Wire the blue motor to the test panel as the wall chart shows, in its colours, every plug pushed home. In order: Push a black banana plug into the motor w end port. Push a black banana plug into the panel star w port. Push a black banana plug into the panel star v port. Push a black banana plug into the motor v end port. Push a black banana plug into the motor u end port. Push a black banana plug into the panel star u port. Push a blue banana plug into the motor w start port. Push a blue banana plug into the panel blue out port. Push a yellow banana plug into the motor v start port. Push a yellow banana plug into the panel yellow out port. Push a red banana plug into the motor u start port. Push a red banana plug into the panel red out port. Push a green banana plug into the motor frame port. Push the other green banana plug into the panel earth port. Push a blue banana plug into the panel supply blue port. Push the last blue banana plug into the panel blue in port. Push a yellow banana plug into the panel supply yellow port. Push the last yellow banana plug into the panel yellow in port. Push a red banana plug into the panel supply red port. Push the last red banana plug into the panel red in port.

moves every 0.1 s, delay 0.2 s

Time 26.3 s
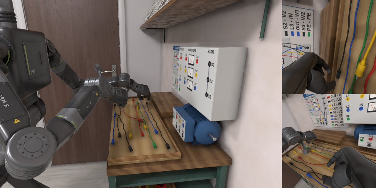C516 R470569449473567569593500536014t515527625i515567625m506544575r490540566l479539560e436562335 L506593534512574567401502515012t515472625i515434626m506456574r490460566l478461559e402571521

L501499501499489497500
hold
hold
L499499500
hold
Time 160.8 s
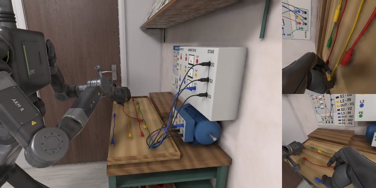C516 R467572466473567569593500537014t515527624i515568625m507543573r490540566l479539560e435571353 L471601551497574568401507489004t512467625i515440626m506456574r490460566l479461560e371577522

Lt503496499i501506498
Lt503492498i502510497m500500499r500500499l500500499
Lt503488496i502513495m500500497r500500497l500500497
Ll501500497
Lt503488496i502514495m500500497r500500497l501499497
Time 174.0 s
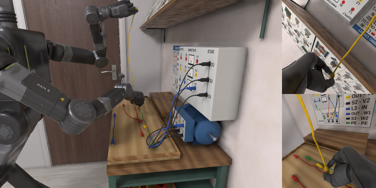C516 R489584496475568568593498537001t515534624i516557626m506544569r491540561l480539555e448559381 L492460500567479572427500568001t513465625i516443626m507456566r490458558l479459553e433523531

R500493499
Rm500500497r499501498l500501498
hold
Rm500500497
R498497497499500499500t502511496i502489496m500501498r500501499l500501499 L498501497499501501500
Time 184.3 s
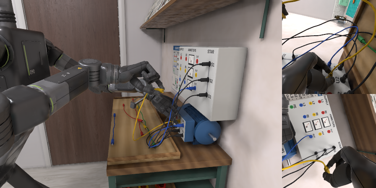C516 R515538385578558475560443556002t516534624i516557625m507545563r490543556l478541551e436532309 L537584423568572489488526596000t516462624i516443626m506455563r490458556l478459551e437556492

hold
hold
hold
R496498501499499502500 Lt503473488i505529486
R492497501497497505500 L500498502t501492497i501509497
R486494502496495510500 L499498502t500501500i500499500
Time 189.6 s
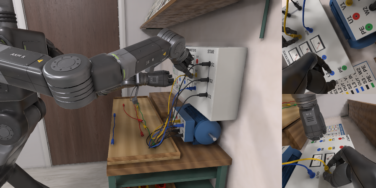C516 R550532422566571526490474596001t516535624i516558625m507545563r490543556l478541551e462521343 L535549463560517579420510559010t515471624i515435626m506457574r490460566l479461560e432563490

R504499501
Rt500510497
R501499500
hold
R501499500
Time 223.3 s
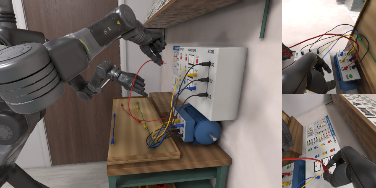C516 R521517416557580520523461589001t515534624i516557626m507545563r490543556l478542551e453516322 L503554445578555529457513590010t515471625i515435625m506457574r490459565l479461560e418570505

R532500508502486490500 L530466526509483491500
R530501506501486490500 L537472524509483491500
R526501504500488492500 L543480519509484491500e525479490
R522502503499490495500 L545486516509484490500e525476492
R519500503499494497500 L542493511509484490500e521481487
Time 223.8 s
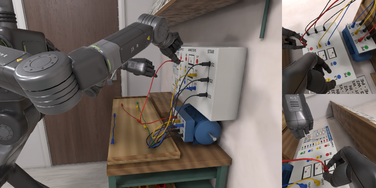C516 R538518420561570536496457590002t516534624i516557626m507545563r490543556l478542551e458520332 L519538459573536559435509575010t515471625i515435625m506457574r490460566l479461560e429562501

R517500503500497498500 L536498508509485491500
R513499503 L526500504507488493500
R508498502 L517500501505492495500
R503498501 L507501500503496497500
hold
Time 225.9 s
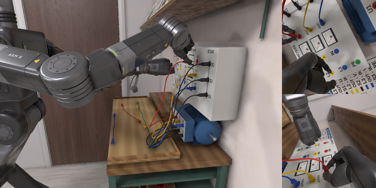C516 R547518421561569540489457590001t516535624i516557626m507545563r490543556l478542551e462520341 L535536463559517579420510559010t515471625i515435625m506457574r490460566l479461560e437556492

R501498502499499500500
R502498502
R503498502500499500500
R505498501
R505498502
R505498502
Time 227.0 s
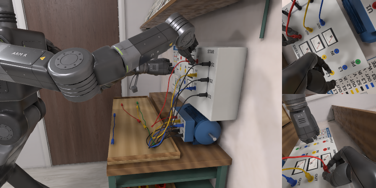C516 R551518422560569541488458590001t518535624i516557626m507545563r490543556l478542551e464519346 L535536463559517579420510559010t515471625i515435625m506457574r490460566l479461560e437556492

hold
hold
hold
hold
Rt498511496
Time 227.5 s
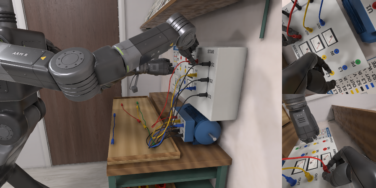C516 R551518422560569541488458590002t517534625i516557625m507545563r490543556l478542551e464519347 L535536463559517579420510559010t515471625i515435625m506457574r490460566l479461560e437556492

Rt498508498i501492498
R500499501t500502499i501498499
R498500501t500499500i500501500
R495501500500502498500t500499500
R491503499500502497500t500499500i499502500
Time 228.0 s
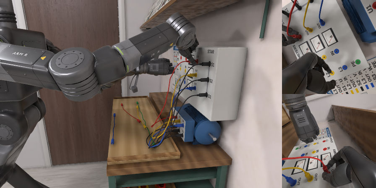C516 R551518422560569540488458590004t517533625i516558625m507545563r490543556l478542551e464519346 L535536463559517579420510559010t515471625i515435625m506457574r490460566l479461560e437556492

Rt500498500i499502500
Rt500497500i499503500
R497498501500500500500t501498500i500502500
Rt498505500i501496500m499499512r500497510l501497509
Rt498506500i501494500
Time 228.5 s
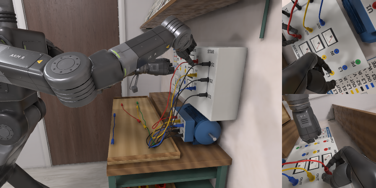C516 R549519422563567539489458590008t517530625i515561626m507545563r490543556l478542551e463521343 L535536463559517579420510559010t515471625i515435625m506457574r490460566l479461560e437556492

R499499501t498506500m500500509
Rt499503499i500497499
Rt501517494i503483493m500500499r500501499l500501498
Rt503531486i506470485m500500497r500500497
R499499501t505538480i507464478l501500497
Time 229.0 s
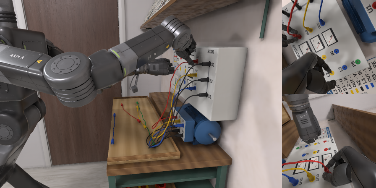C516 R549519422563567539489458590001t515534625i516557626m506544574r490540565l479539559e462521343 L535536463559517579420510559010t515471625i515435625m506457574r490460566l479461560e437556492

R502499501m500500497r500500497l501500497
R506499500i508464478m500500497r500500497
R509498498t504533484i506466481m500500497r500500497l500500498
R511499497t504536481i507464478m500500497r500500497l500500498
R513500496m500500497l500500498
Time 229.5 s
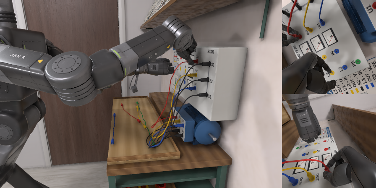C516 R550519422562567540488458590000t517536624i517557625m506544569r490540561l479540555e463520345 L535535463559517579420510559010t515471625i515435625m506457574r490460566l479461560e437556492

R513501497m500500497r500501497l500501498
R511500497m500500497l500501498
R509500498e501494501
R504500500i507463478m500501498r499501499l500501499e499497496
R499500501
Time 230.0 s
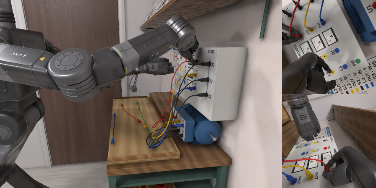C516 R552519422562568540488458590000t518537624i517557625m506544564r491541557l479541552e464519347 L534535463559517579420510559010t515471625i515435625m506457574r490460566l479461560e437556492

R499500502
Rm500500499r500502499l500501499
R500499501
hold
Rt504534483i507465480
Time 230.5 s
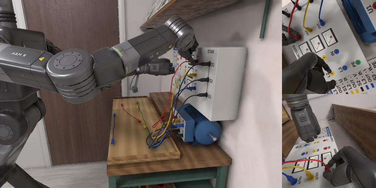C516 R551519422562567540489458590000t516536624i516557625m506545563r490543556l478542551e463519345 L535536463559517579420510559010t515471625i515435625m506457574r490460566l479461560e437555492

Rt502518494i503482493 L496500502499499500500t500501500i500499500
Rt501500500i500501500 L491501504497497500500
R500498501t500499500 L484503510495495501500
R498498500t500499500i500501500 L477507517493493502500
R494494499500500500500t500499499i500501499 L471512526492491503500
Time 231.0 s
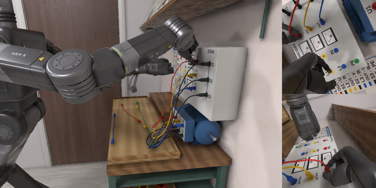C516 R551519422563567540489458590002t517534624i516559626m506545563r490543556l478542551e463519345 L532537465557520580418512555011t515472625i515435625m506457574r490460566l479461560e436557492

R488490496501500501500t500500499i500500499 L468516535491490503500
R482490496503503504500t499495499i499506499m500500502r500499502l500499501 L468520542491490503500
R477494498505506508500t499492500i499508500m500499505r500500504l501498505 L469522546491490503500
R473500502507508511500t499493501m500499504r500499504l500499503 L472524548491489503500e475514525
R469506506510509513500t499497501m500499507r500497504l501498505 L474526549491489503500
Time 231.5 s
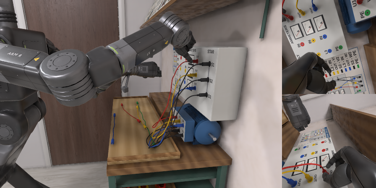C516 R545516421560569539495454589010t516529624i516564625m506544565r490542558l478541552e461519338 L517546482543535583410515540011t515472625i515435625m506456574r490460566l479461560e425566500

R465512511512510513500m500500504r500498504l500500503 L476526549491490503500
R461515514513510513500m500501504r500498504l500500503e486506476 L477527548491490503500
R458516516513509514500m500500502r500500502l500500502 L478528548491490503500
R458518517512507516500m500500502r500500502 L479529549491490503500
R459520518511506517500m500500502r500500502 L480530549491490503500
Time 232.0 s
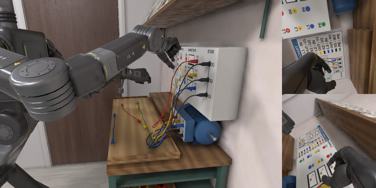C516 R527522426551574544521440577015t515526625i516568625m507544572r490540564l478540558e454523326 L504561506526550583403515521011t515472625i515435625m506456574r490460566l479461560e411572512

R460521519510506518500m500500502r500500502l501500501 L481533549491490504500
R461521519509506519500 L484534546491490503500
R462522520507506520500l500499501 L485536545491490503500e477500514
R463523519506505520500 L488535538491490503500e483500510
R463524519506504520500 L492534531491490503500
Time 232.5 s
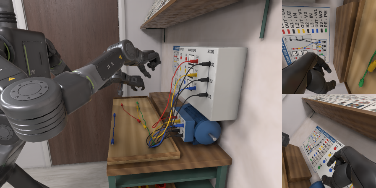C516 R507533435532579552548439564014t515526625i516568625m507543574r490540566l479539559e451534326 L495578530509564576401511502011t515472625i515435625m506456574r490460566l479461560e397573520

R463526519506504520500 L496529522492491503500
R465525518505505519500 L499522513493493502500
R465527518505505520500 L500514506495495501500
R466529518504504520500 L500507503
R467530518504504520500
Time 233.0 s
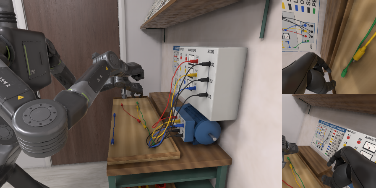C516 R488547445509581558571454554014t515526625i516568625m507543574r490540566l478539560e448547333 L492593540496574567401506487011t515472625i515435625m506456574r490460566l479461560e396574520

R468531517504505520500
R471532515504505520500
R475532513504505520500
R481530510504505519500
R487527507504506519500
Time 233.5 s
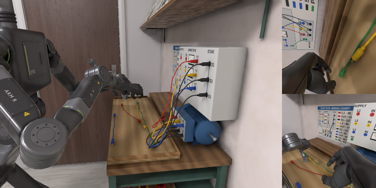C516 R473562453486576563587479545014t515526625i516568625m507543574r490540566l478539560e441561340 L492593540495574567401506486011t515472625i515435625m506456574r490460566l479461560e396574520

R492521504504505516500
R495516501503504512500
R498509500502503507500
R499503499
hold
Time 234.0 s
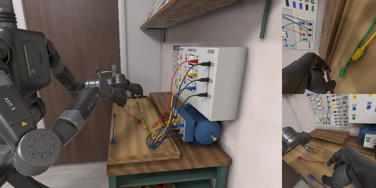C516 R468573456473567569593500537014t515526625i516568625m507543574r490540566l478539560e435568342 L492593540496574567401506486011t515472625i515435625m506456574r490460566l479461560e396574520

R499499499
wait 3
R500499498 L499499498
L499498497
hold
hold
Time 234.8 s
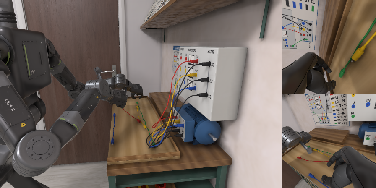C516 R468573456473567569593500537014t515526625i516568625m507543574r490540566l478539560e434568342 L492593540496574567401506486011t515472625i515435625m506456574r490460566l479461560e396574520

hold
L501506496500499500500
L501512493
L501517493
L500517495
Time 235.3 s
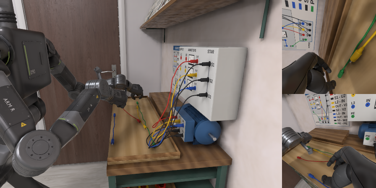C516 R468573456473567569593500537014t515526625i516568625m507543574r490540566l478539560e434568342 L493596539495574567401506486011t515472625i515435625m506456574r490460566l479461560e396575518

L500514497
L499508499
L499504500
Lt502500500
hold
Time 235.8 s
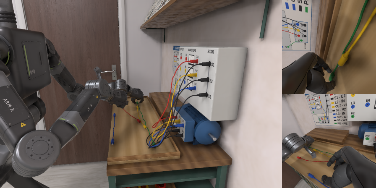C516 R468573455473567569593500537014t515526625i516568625m507543574r490540566l478539560e434568342 L493601537495574567401506485011t513471624i515435625m506456574r490460566l479461560e395576517

Lt504497500i500502500
Lt503495500i500505500
hold
Lt503494500i500505500
Lt503494500i501506500
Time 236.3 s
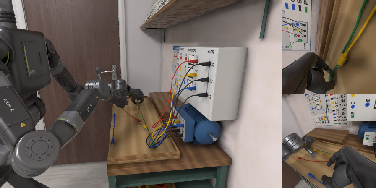C516 R468573455473567569593500537014t515526625i516568625m507543574r490540566l478539560e434568342 L493601537495574567401506485007t512470624i515438626m506457574r490460566l479461560e395576517

Lt503494500i501506500
Lt503494500i501507500
Lt503498499i501505499
Lt503494498i501508497m500500499r500500499l500500499
Lt503489496i502512495m500500497r500500497l500500497
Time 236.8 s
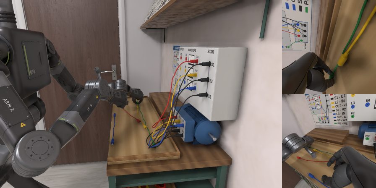C516 R468573455473567569593500537014t515526625i516568625m507543574r490540566l478539560e434568342 L493601537495574567401507486001t513465625i515441627m506457574r490460566l479461560e395576517

Li502513495
Lt503489497m500500497r500500497l501500497
L498501499m500500497r500500497
L499495498m500500497r500500497l501499498
L499487496m500500497r500500497l500500498
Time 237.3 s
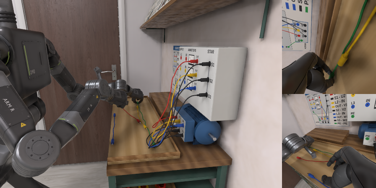C516 R468573455473567569593500537014t515526625i516568625m507543574r490540566l478539560e434568342 L493601538495574567401507486000t513464624i516442626m506456570r490460562l479461556e395576517

L500480495t502491498i502510497m500500497r500500497l500500498
L500481495t501494498i501507498m500500497r500499498l500500498
L500487496i501506498l500499499
Lt501494498r499498500l500499500
Lm500500501r499499501l500500501
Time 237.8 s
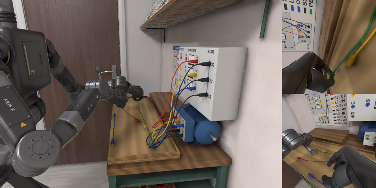C516 R468573455473567569593500537014t515526625i516568625m507543574r490540566l478539560e434568342 L493595536495574567401506486001t513465624i516442626m506456566r491460558l479460553e397576517

hold
R499499499
hold
L499496499501501500500t501493498r500500501
L499491498504503499500t501492498i501507498
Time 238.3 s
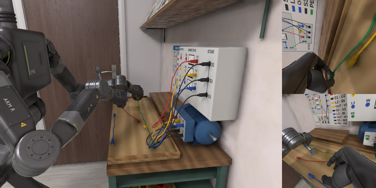C516 R468573455473567569593500537014t515526625i516568625m507543574r490540566l478539560e434568342 L493594536495574567401506486001t513465624i516442626m506456567r490459559l478460554e397576517

L498483497508506498500r500499500
L498474496512509497500m500500499
L497463494514510496500t501493498l500499500
L497455492515511496500
L496450489516512496500e497488519
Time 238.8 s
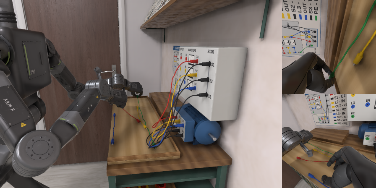C516 R468573455473567569593500537014t515526625i516568625m507543574r490540566l478539560e434568342 L493584535506563577401511498001t513465624i516442626m506456566r490458559l478460554e395574521

L497447488516512496500t501492498i501508498r500500499e500486520
L497445486516512496500t501493498l501500499e502485518
L497444485516511496500t501492498e504486516
L496444484516511495500
L496446483516511496500t501493498
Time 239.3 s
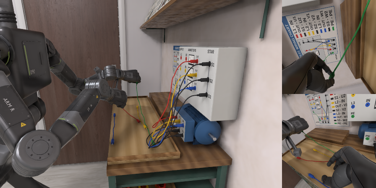C516 R468573455473567569593500537014t515526625i516568625m507543574r490540566l478539560e434568342 L493557529526539588404515522001t513465624i516442626m506456566r490458559l479459553e395568529

L496445482516512496500
L497446481516512496500
L497446480516512496500
L497446480515512495500
L497447480515512495500t501492498
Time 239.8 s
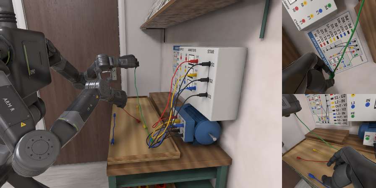C516 R468573455473567569593500537014t515526625i516568625m507543574r490540566l478539560e434568342 L492529520546512588411512545001t513465624i516442626m506456566r490458558l479459553e399559536

L498448479516512496500
L498449477516511496500t501491497i502509497m500500499e516473511
L498449476514511496500t501489497i502511496m500499498r500499499l500500499
R501499500 L499454477511509497500t501488497i502512496r500499498l500499499
R504500502 L499459479508506498500t502487496i502513495m500499498l500499499
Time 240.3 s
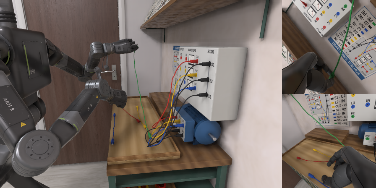C516 R468573455473567569593500537014t515526625i516568625m507543574r490540566l478539560e434567342 L492502509563486577423503564001t513465624i516443626m506456565r490458558l479459553e407547542

R511501506 L500464481505503499500t502485495i502514495
R519503512 L500466484t502490497i501510497r500500499l500500499
R525507517e515495518 L501466489500501500500t501494498i500506498
R529511521 L500463493i501507498m500501501r500500501l500501501
R531513524 L499460497m500501502
